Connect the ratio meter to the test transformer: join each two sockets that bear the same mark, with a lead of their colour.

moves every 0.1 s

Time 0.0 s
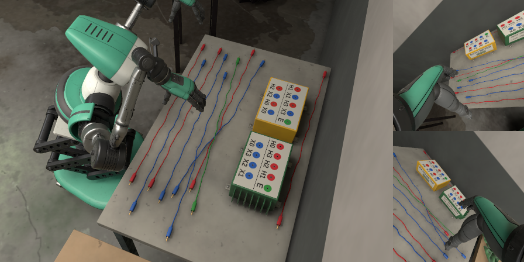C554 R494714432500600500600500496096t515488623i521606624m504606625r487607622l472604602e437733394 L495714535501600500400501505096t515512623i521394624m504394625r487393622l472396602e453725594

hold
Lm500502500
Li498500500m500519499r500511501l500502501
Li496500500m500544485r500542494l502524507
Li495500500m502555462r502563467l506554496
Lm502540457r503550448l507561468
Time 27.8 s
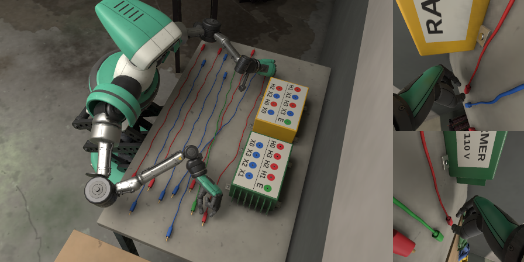C554 R515793371477565427595500470010t515529624i515564625m507543574r490540566l479539560e426771380 L591793546522564574404500529009t515470624i516435625m506457574r490460566l479461560e524775595

R499514497 L500513501
R499512499 L500511501
R499509500 L500507500
L499504500
R500501500
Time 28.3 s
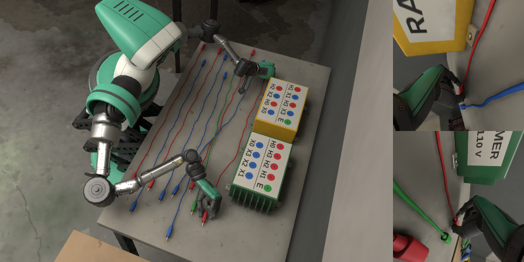C554 R515798371478565427595500470010t515529624i515564625m507543574r490540566l479539560e424771380 L591797547522564574404500529009t515470624i515435625m506457574r490460566l479461560e523776595

Rt500503500i500498500 L500500500
Rt501507499i501494499m500500497r500500498l501500498
Rt501509498i501492498r500500497 Li499501500
Rt501506498m500500497l501500497
Rt501500500i500499500m500500497r500500497l501500497
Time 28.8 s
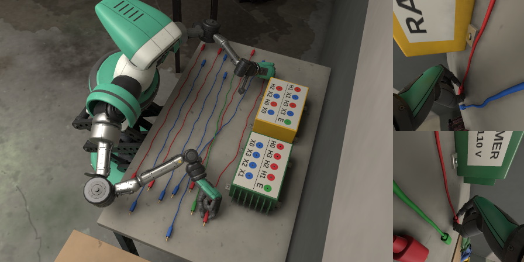C554 R515798371478565427595499470002t515535623i516561624m507543571r490540563l479539557e424771380 L591797547522564574404500529009t515470624i515436625m506457574r490460566l479461560e523776595

R499501500500500501500t500496501i500502501l500500498 L500500500
Rm499500500r500501499l500501499
Rt500498501m499500502r500501501l500501501
Rt500498500r500500502l500500502
Rt500497500i499503500m500499503r500500504l500499504
Rm500500502r500500502l500499502 Li500501500
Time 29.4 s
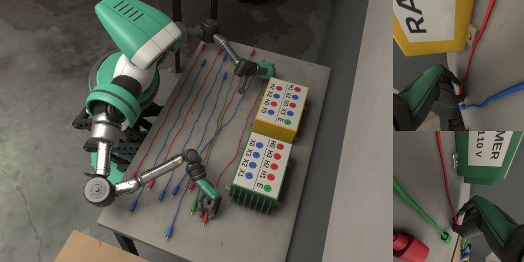C554 R515798371477564427595500470007t515531624i515562625m506543571r491540564l479539558e424771380 L591797547522564574404500529009t515470624i515436625m506457574r490460566l479461560e523776595

R500500500i499504500m500500502r500500502l500500502
Ri499504501m500501502
hold
hold
Lt501495500i501506500
R500499499
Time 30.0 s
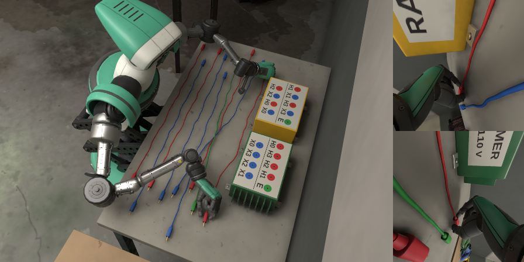C554 R515798371477564427595500470011t515529624i515566626m506544574r491540566l479539560e424771380 L591797547522564574404500529008t515469624i515436626m506457574r490460566l479461560e523776595

Lt500495500i501507500
Ri500499500 L500500500500500501500t500496500i501507499
Lt500500499i501505499
Ri500498500 Lt500495498i501508497m500500499r500500499l500500499
Lt501489496i502513495m500500497r500500497l501500497
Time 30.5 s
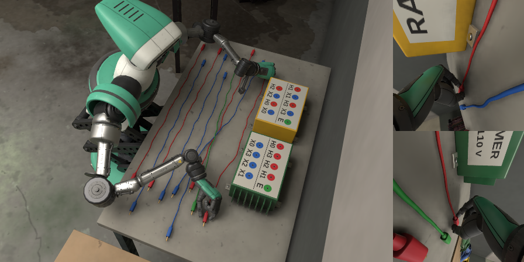C554 R515798371477565427595500470011t515529624i515565626m506544574r491540566l479539560e424771380 L591797547522564574404500529003t515467624i516442626m506457574r490460566l479461560e523776595

Lt501486496
Lt501491498i501507498m500500497r500500497l501499497
Lt501493498i501506498m500500497r500500497l500500497
Lm500500497
Lm500500497r500500497l500500498
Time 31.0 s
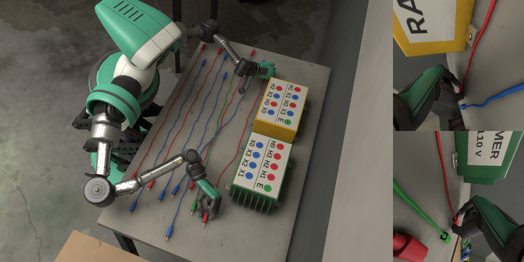C554 R515797371477565427595500470010t515529624i515564626m506544574r491540566l479539560e424771380 L591797547522564574404500529002t515466624i516442625m506456569r491460561l479461555e523776595

Lm500500497r500499498
hold
Lm500499498r499499499l500499499
hold
R500496501e500496500 L500497500
R500491501500500499500e499494502 L500491500500500499500e497496498
R500485500e498491504 L499485500e495493497
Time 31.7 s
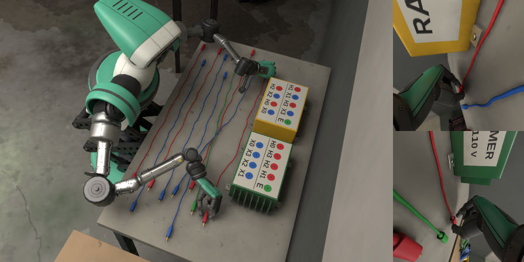C554 R515796371477565427595500470010t515529624i515564626m506544574r491540566l479539560e424770380 L591795547522564574404500529003t515466624i516442625m506455566r490459559l478460553e523775595

R499482500e498488505 L498481501e493488497
R499478500e498484506 L499478501e493483496
R499475500e498483506 L500474500e493481495
R499473501e498483506 L500473500e493481495
R499475500499500500500e498482506 L500475500e493481496
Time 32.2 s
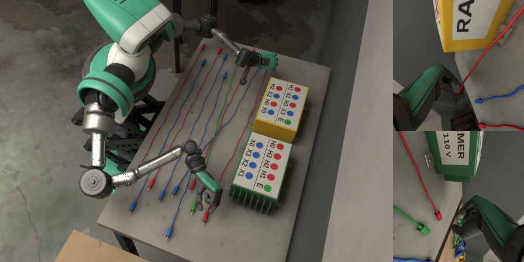C554 R515781371478565427595499470010t515529624i515564626m506544574r491540566l479539560e423762383 L591781547522564574404501529003t515466624i516442625m506455566r490459559l478460553e520767593

R500478500e498481506 L500478500500500499500e493480497
R500480500500500500500e498482506 L500479500e493480497
R500479500e498482506 L499479500e493480497
R500479500e498481506 L500478500e494479497
R500480501e498481506 L500480500e494479497
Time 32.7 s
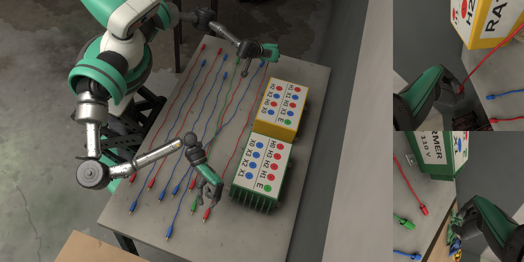C554 R515771371478564427595499470010t515529624i515564626m506544574r491540566l479539560e423752387 L590771547523564574404501528003t515466624i516442625m506455566r490459559l478460553e516756591

R500479500e498481505 L500479500e494479497
R500478500e499481505 L499478500e494480496
R500479500e498481505 L500479500e494480496
R500479501e498481505 L500479500e494480496
R499479500e499481505 L500479500e495480496
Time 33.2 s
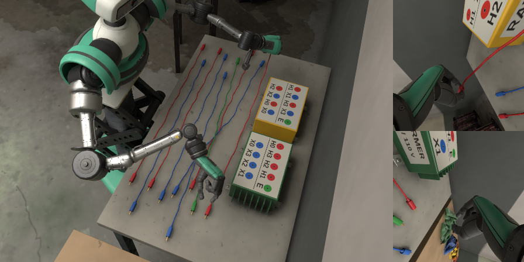C554 R515759371478564427595499470010t515529624i515564626m506544574r491540566l479539560e422742389 L590758547523564574404501528003t515466624i516442625m506455566r490459559l478460553e513745589

R500480500e499482505 L500480500e495480497
R500480500e499482505 L500481500e495480497
R500480500e499482505 L500480500e495481496
R500480500e499482505 L500480500500500501500e495481496
R500480500e500482505 L499480500e496481496
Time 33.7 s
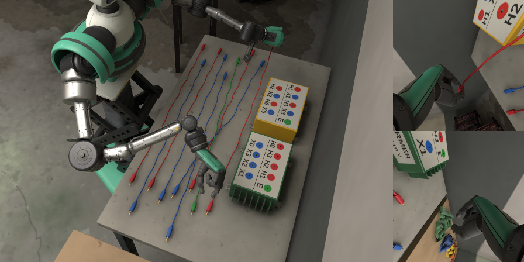C554 R515749371478564427595499470010t515529624i515564626m506544574r491540566l479539560e422732392 L591749547522564574404501528003t515466624i516442625m506455566r490459559l478460553e510735587

R500480500e500482505 L500480500e496481496
R500480500e500483505 L500479500e495482496
R500480500e500483505 L500479500e495482496
R500481500500500501500e500483505 L500481500e495483496
R500483500e500484506 L500483500e495484496
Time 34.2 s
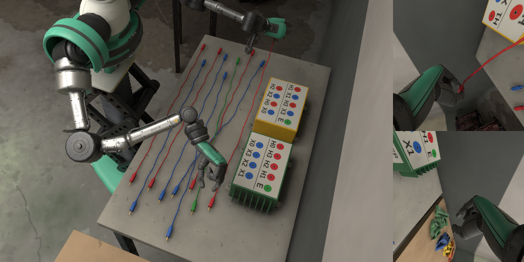C554 R515738371477564427595500470010t515529624i515564626m506544574r491540566l479539560e422723395 L591737547522564574404500528003t515466624i516442625m506455566r490459559l478460553e508725585

R500486500e499486506 L500487500t502493498i501506498r500499499l500499500e494485496
R500491500e499492505 L500492500e495492496
Re500499504 L500496500e497499496
hold
R500499500
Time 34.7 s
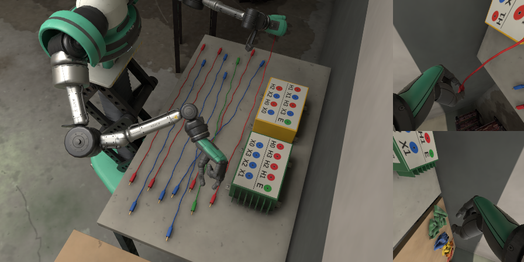C554 R515735371477564427595500470010t515529624i515564626m506544574r491540566l479539560e421720397 L591735547522564574404500528003t516466624i516442625m506455566r490458558l478459553e506722583

hold
hold
hold
hold
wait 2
R506499505503500499500 L499499493497499501500
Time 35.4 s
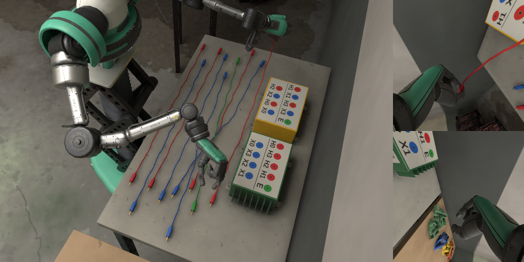C554 R515735371477564427595500470010t515529624i515564626m506544574r491540566l479539560e421720397 L591735547522564574404500528003t516466624i516442625m506455566r490458558l478459553e506722583

R514498511505501497500 L499498485494499501500
R521498517509503495500 L499498478489498500500
R525498520513504492500 L499499475485496500500
R528498522515504491500 L499499474483495501500
R529499523516504490500 L498498473482495501500
